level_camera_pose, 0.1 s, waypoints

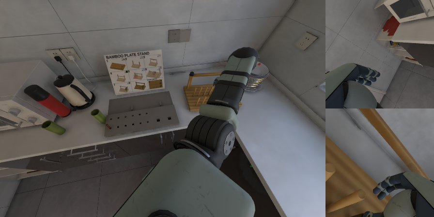R 409 604 601, 1 100 0, 7 -1 100, 32, tips 12 17 104, 20 62 106, 5 62 105, -9 33 56. L -571 347 -169, 0 100 0, 99 1 -12, 81, tips 13 10 103, 18 -89 104, 3 -89 105, -11 -90 102. Base. Head -48 56. Camera 1501, 0 83 55, 100 0 0
R602651400501600500507499600032t500500500i500500500m500500500r500500500 L357587208500600500599501488081t500500500i500500500m500500500r500500500 B500500500 E500500

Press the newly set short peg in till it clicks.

R602654400500600500507500600033t501499500 L357587208499600500599501488081 E501500
